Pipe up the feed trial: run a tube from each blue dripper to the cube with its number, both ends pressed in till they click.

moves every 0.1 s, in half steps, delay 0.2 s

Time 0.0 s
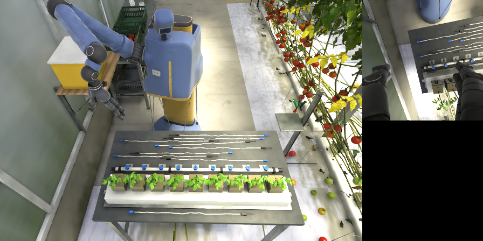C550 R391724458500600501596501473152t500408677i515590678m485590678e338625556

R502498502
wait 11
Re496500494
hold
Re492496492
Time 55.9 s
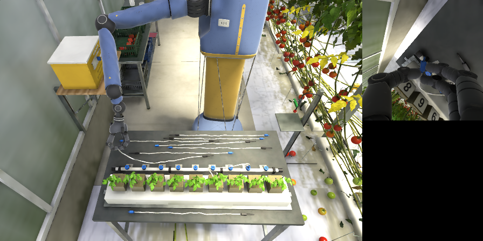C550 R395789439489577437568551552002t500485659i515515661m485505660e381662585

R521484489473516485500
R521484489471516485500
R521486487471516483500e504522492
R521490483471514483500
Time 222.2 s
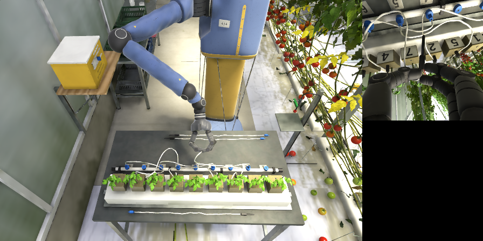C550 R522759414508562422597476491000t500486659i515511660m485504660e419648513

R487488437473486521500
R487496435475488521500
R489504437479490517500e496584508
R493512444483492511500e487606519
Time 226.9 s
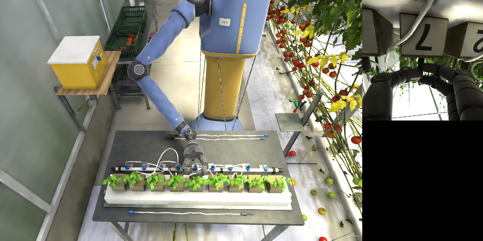C550 R513772387511501401599499511000t500489659i515508658m485503659e431700516

hold
hold
Rm500480486
Rt500516487i500488492m500488491
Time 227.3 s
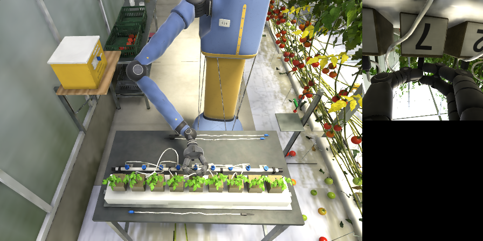C550 R513772387511502401599499511000t500490659i515508659m485503659e430698516

Rt500501495i500502498m500505497
Rt500489500i500512501m500517500
Rt500486501i500514502m500519502
Rt500487502i500513503m500517503
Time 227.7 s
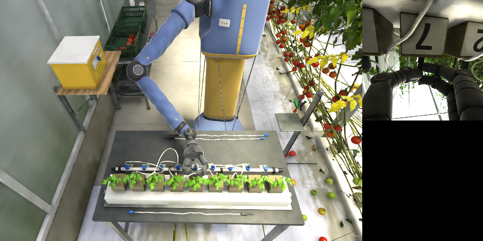C550 R513772387511502401599499511000t500489658i515509658m485504659e430699516

Rt500492501i500506501m500507501
Rt500499500i500501500
Rm500499500
R502494504t500502500
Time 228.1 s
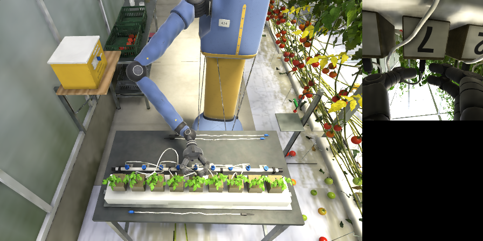C550 R512773387511502401599500511025t500475659i515523660m485523660e430699516

R502494506i500499500
R501494514t500501500
R501492522
R505492530
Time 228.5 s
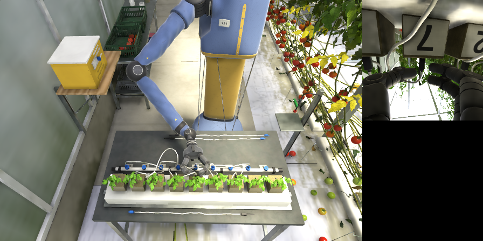C550 R512772388511502401599500511023t500476659i515522660m485522660e430699516

R508494538e492502508
R516494547502498496500e490500509
R525492553504496490500t500503500i500497500m500497500e483498515
R533494556511492483500t500504498i500497499m500497499e475490521
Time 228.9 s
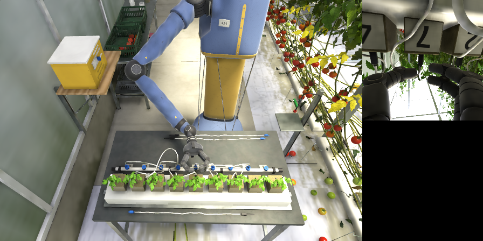C550 R513772394511502401599500511022t500477659i515522660m485522660e428698518

R537498556517488477500t500502500i500498500m500498500e469482522
R536498548519486473500t500504498i500496498m500496498e467472520
R536500538521486473500t500498500i500500501m500500501
R536500534523488473500t500503499i500497499m500497499
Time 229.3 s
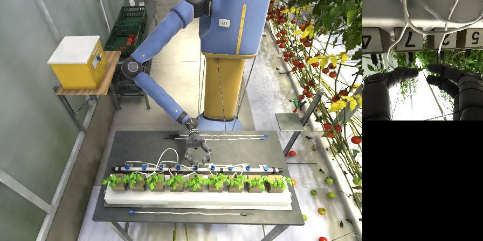C550 R519771406517509402598486516017t500480658i515519660m485519660e422696522

R536500534525490473500t500499501i500501501m500501501
R538500534527492475500e478464509
R542502534529492475500
R544502534529494477500
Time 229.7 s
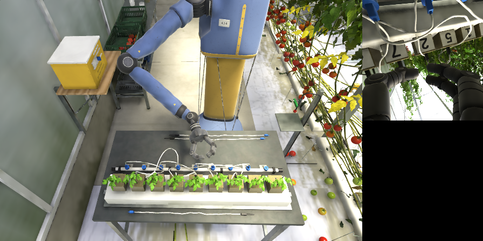C550 R527772414528520406591463519014t500481657i515517659m485517659e416691526

R544502534531496480500
R548502534533498480500e494468494
R552504535533500482500e501468486
R556504535533502484500e505470482
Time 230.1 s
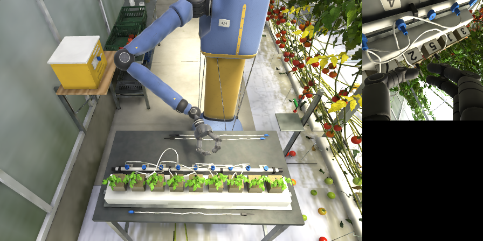C550 R537773422536535413582444512016t500480658i515518660m485518660e414685527

R558504535535504486500
R560504535537506488500
R560506537537508490500e528480463
R564506539534512492500e540480452
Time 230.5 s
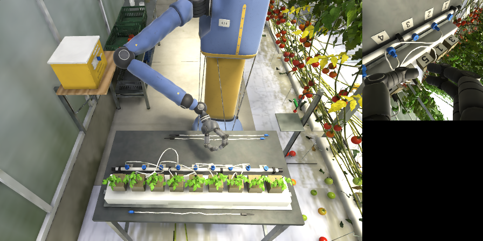C550 R549775430540550423573432494016t500480658i515518660m485518660e416680522

R566506537534514494500e551484446
R568506537534516496500e561488441
R570506540534518498500e573492436
R570508540534520500500e586492430
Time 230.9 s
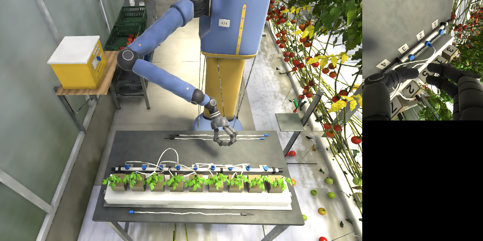C550 R562777439538565435567432470016t500480658i515518660m485518660e424677512

R570508540534522502500e600490427
R572508540532522504500e614490428
R574508540530524505500
R574508542530526507500
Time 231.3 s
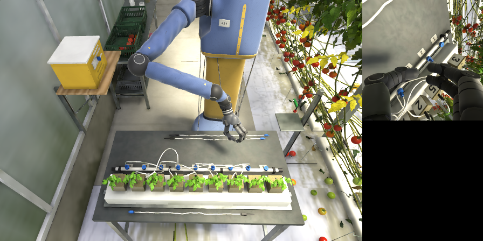C550 R576780448531579448559441445016t500480658i515519660m485519660e443676498

R572510542530526507500
R572510540528526509500e625500452
R570512542528526509500e624500460
R572512542528526509500e622492466
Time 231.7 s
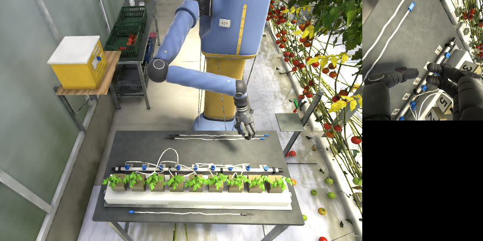C550 R591782457519590462549457424016t500480658i515519660m485519660e469676485

R572514540528526509500e624468468
R572516538526526507500e622450472
R568520537526526507500e609472483
R568528539526526505500e590518496
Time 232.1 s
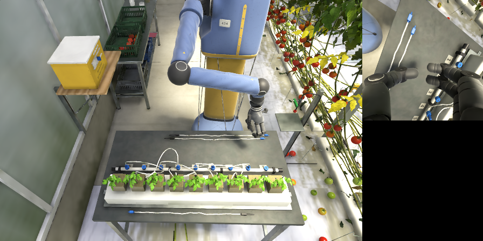C550 R606786466507597479534477409016t500480658i515519660m485519660e496672476

R566538539522522503500
R549548530516514503500
R531552522508508500500
R515548511502504500500
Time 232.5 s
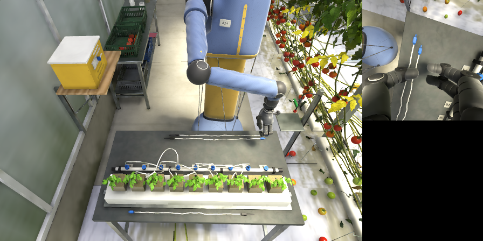C550 R620793474500600496516496401016t500480658i515519660m485519660e517673475

R506540504
R502520502
hold
R500498502
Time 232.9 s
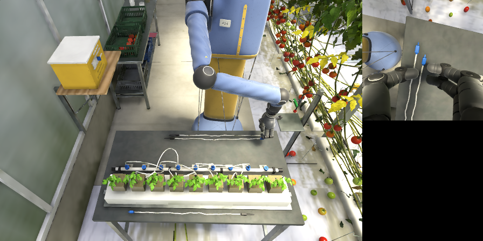C550 R625804477499600500512500401016t500480658i515519660m485519660e523682477

hold
hold
hold
hold
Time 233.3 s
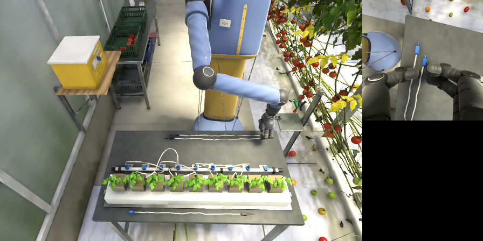C550 R625805477500600500512500401016t500480658i515519660m485519660e523683477

R496518498500508500500e492528508
R492536496500516500500e481576521
R492538498500518500500e474604533
R494532500500516500500e480598535
R496528502e493554522
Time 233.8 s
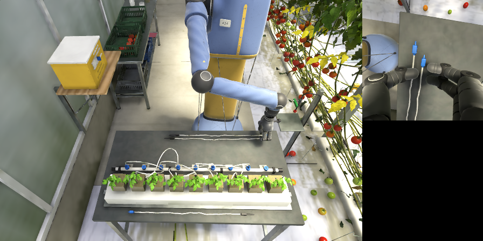C550 R624810476500600501504501400016t500480658i515519660m485519660e521691479

R498522502e502510504
R502516500e506490496
R502512500e506488494
R500506494e504492496
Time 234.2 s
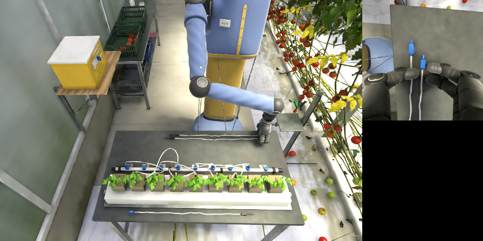C550 R623816476500600501499501400016t500480658i515519660m485519660e519703484

R500502490
R500502492
R500502496
hold
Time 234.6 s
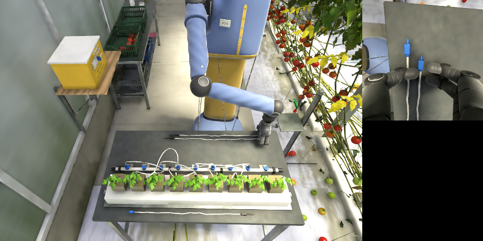C550 R623817474500600501499501400016t500480658i515519660m485519660e520701483

R502500500
hold
R502498502
hold
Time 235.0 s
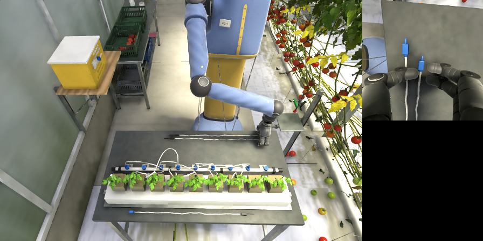C550 R623818474500600501499501400016t500480658i515519660m485519660e520701483

hold
R504504502
R504508502t500504500i500496500m500496500
R504504502t500505500i500495500m500495500
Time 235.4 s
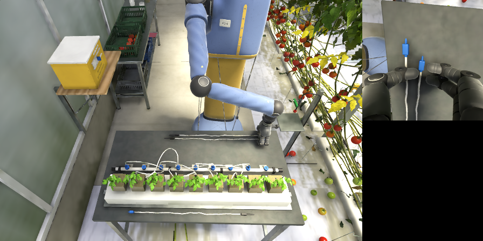C550 R623818474500600500499500400016t500480658i515519660m485519660e520701483

hold
R502504502t500504501i500496501m500496501
Rt500498501i500501501m500496501
Rm500496500
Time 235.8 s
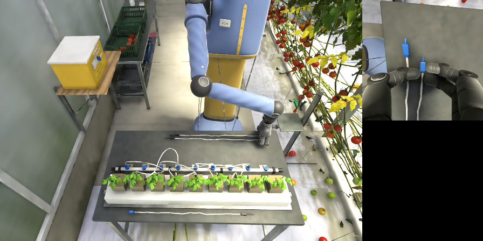C550 R623819474500600500499500400008t500484658i515515659m485514659e520702483

Rt500497500m500495500
Rm500495500
hold
Rm500496501
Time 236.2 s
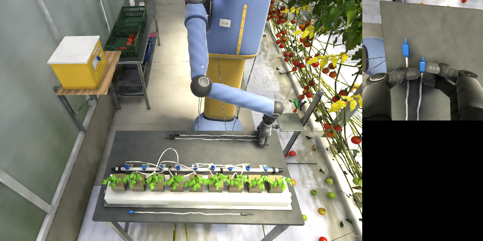C550 R623819474500600500499500400007t500483658i515514659m485509659e520702483

Rm500496501
Rm500496501
Rt500503500i500499500m500500499
Rt500506498i500497499m500499498
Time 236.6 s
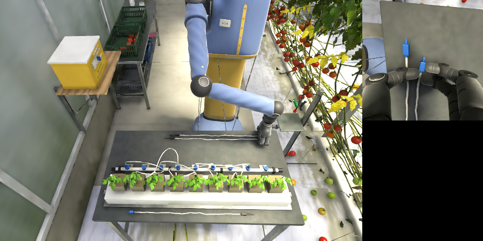C550 R623819474500600500499500400005t500482658i515514659m485505660e520702483

Rt500507497i500495498m500498498
hold
hold
R500488502t500505498
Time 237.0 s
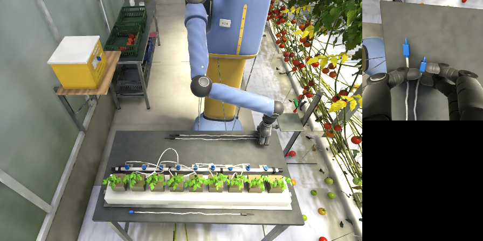C550 R623819474500600500499500400003t500484657i515514659m485505659e520702483

R500472502
R496456500498498500500i500496499
R490446496496496500500t500503500i500497500m500498500e481460485
R481442489490486498500t500502500m500499500e471430477
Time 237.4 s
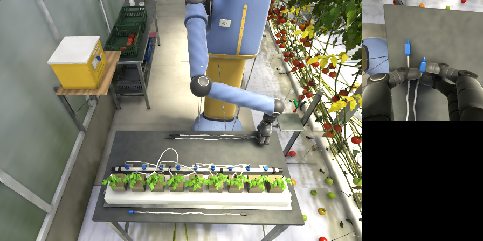C550 R623815474500600500499500400002t500485658i515514659m485505659e520701483

R475446487486476495500e459420476
R475454487482470493500t500503498i500496498m500497499e451442486
R475464487480470495500e446464493
R473472487480470495500t500504498i500495498e446472497
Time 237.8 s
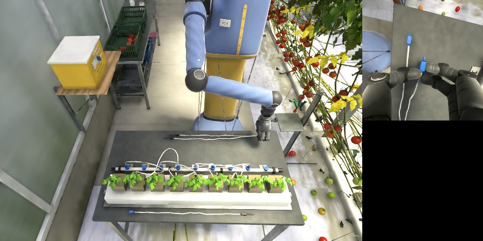C550 R618803471504600491513491401003t500484659i515515661m485505660e513687478

R471474485480470497500t500503499i500496499m500498499e440488503
R471476485480470499500t500504498i500496498m500497498e440498507
R471480485480470499500m500498499e442492507
R469482482478470499500i500496498e442482507
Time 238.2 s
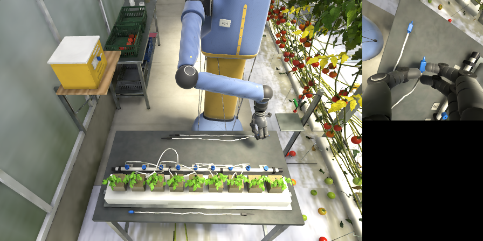C550 R612797467510597478535476409003t500484659i515514661m485505660e501681477

R469482480476472501500m500497498
R469482480476472501500t500505498i500495498
R469486482478472503500m500496498
R467488480476472505500t500506497i500494497
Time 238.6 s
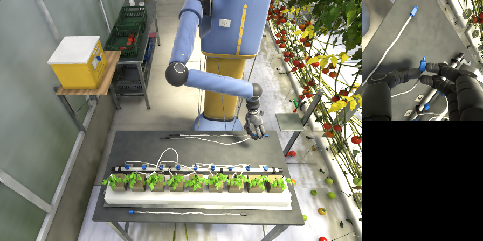C550 R605793462517592464554461425002t500484659i515514660m485505660e489677479

R469486478474472505500t500506497m500495498e443482513
R469488480476474505500e443478513
R469488480476476505500i500493497e445480515
R469488478474474507500e447480517
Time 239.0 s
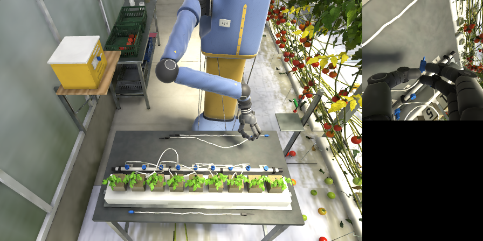C550 R597790457523585452569451447002t500485658i515514660m485504660e477673481

R469490476474474509500e449478516
R471490479474476509500e457476514
R471490479472478509500
R471490477472478509500e451498522
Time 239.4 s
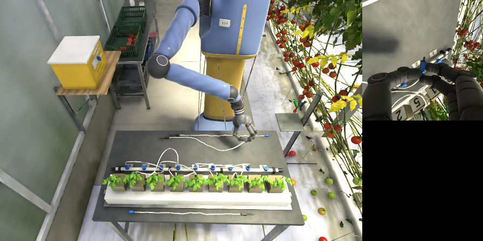C550 R590788451528576441580448471001t500485659i515514660m485504660e467668484

R471490475471478511500e438522531
R471490475471478511500e440534535
R471492475469480513500e446542535
R473492473469480513500e456548534
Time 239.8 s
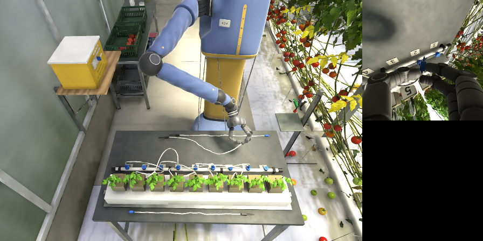C550 R584786445533565432587451496001t500485659i515514660m485503660e457667488

R475494471469482513500e458552536
R477494471467484514500e464558536
R475496471467484514500e466568540
R478496469467484514500e468570542
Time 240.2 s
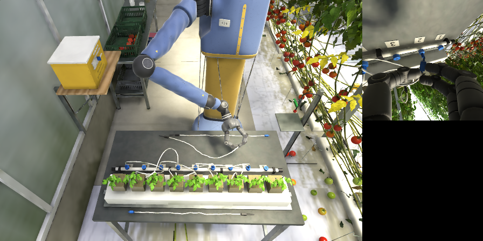C550 R577784438537553424591462518001t500485659i515514660m485503660e447676495

R480498467467486516500e472574545
R482502467467488516500e478580547
R484506467467488516500e484580547
R486508465465490516500e494572538
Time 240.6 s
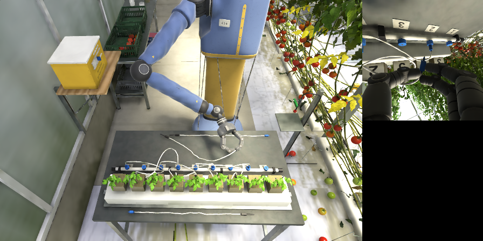C550 R572783431540539417591480535001t500485659i515514660m485503660e440690504

R488514463467490516500e511552519
R490522459469492516500e522546509
R492528460471494515500i500494497m500497498e521558517
R496532468482496509500e517554517
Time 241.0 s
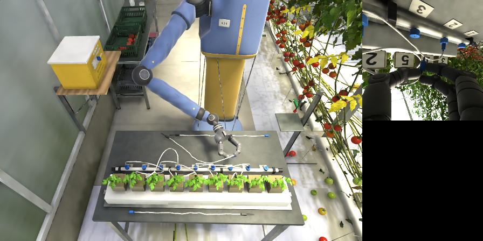C550 R568785422543523413589502545001t500485659i515514660m485503660e438703511

R497532478492500504500t500507496i500493497e520536507
R501528486496500502500t500506497i500494497
R502524494t500505498i500495498
R502514500t500503498i500496498m500499499
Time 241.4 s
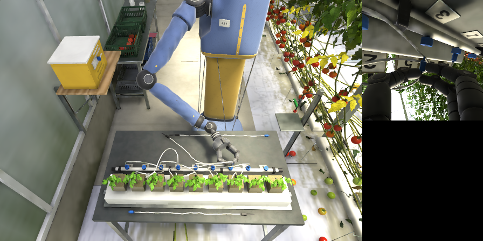C550 R567793415544516411588512546001t500485658i515514660m485503660e443712513

hold
hold
hold
hold
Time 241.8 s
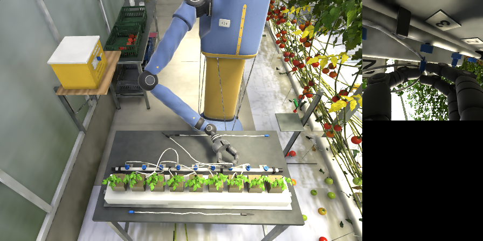C550 R566795414544515411588513546002t500485659i515514661m485504660e444715514

hold
hold
hold
R502502502498500496500
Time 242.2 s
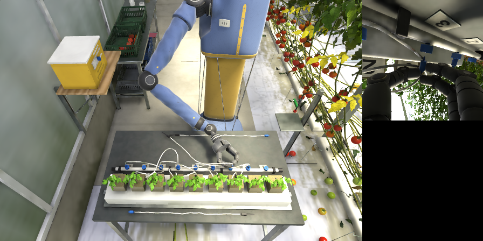C550 R567795414544515411588513546002t500485659i515514661m485504660e444715514

R502508504496502492500
R502512504
R502510504
R502506506498500500500
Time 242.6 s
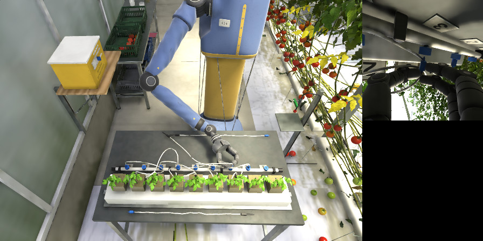C550 R567797415544513411589510545002t500485659i515514661m485504660e445717515

R502504508
Rt500504498m500498499
Rt500505498i500495498m500497499
Rt500506498
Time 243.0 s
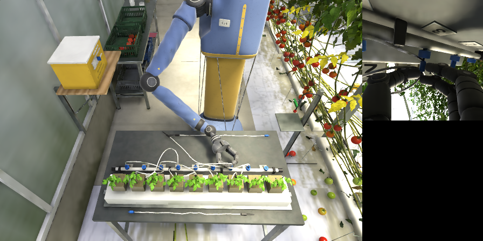C550 R566798415544512411589510545002t500484658i515514661m485504660e446719516

Rt500506497i500494497m500497498
Rt500507497m500496498
R502500502502500498500t500512493i500489494m500492495
R502500502504500494500t500520487i500482490m500485490
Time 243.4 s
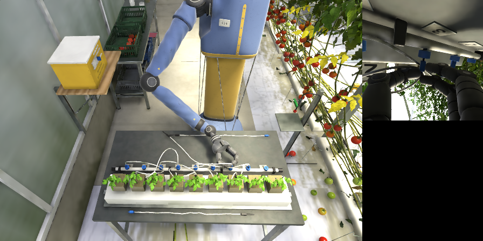C550 R566798415544512411589510545001t500485659i515514661m485504660e446719516

R502504502504500492500t500525482i500477486m500481486
R502512502
R502520504m500482487e510512500
R502528504t500524483e514514501
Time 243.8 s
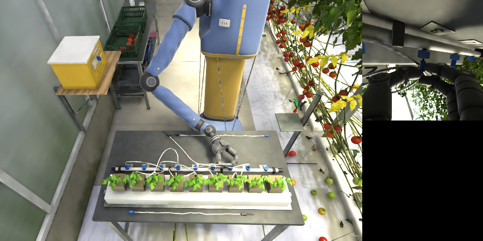C550 R566798415544512411589505545000t500487658i515513660m485502659e446720516

R502534504e514518503
R502528504
R504530504
hold
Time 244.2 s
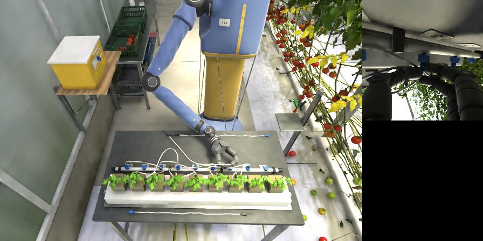C550 R566800415544511411589505545000t500487657i515513660m485502658e447721516

R504522504
R504506504
R504498502
R504498502
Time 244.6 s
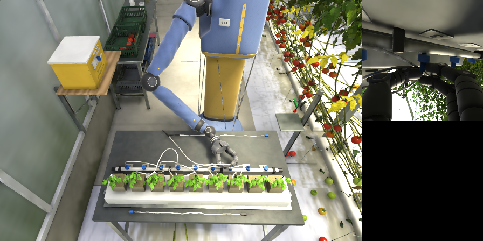C550 R566800415544512411589505545000t500487657i515513660m485502658e447720516

hold
hold
hold
Ri500478486
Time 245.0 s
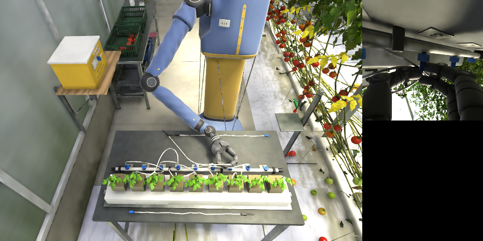C550 R566800415544512411589505545000t500487657i515512660m485502658e446720516

Rt500523484i500479487m500483489
Rt500514490i500488492m500493494
Rt500498499i500501498m500510500
Rt500490501i500509500m500519502
Rt500488502i500509500m500521503
Rt500489502i500509500m500516502
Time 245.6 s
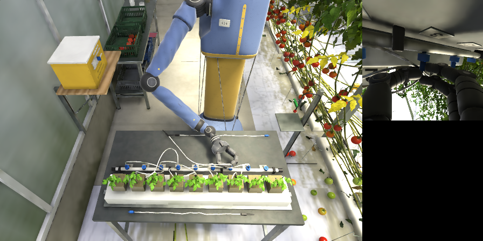C550 R566800415544512411589505545001t500486657i515514660m485505657e446720516

Rt500495501i500504500m500506500
Rt500499500i500501500m500501500
R502496502t500502500i500499500m500498500
R502496504
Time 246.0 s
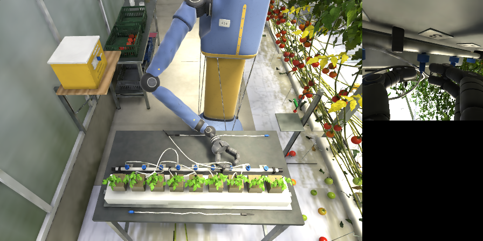C550 R566800415544512411589505545025t500475659i515523660m485523660e446720516

R500494506m500499500
R495492512
R491488520e488494505
R487486527e482492507
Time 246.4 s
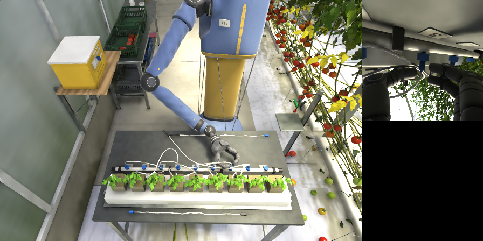C550 R566799416544512411589505545022t500477659i515522660m485522660e446720516

R482484531e475490511
R476482539502500504500e465482516
R468478546505500510500e451466518
R457478552509498518500t500504498i500496499m500496499
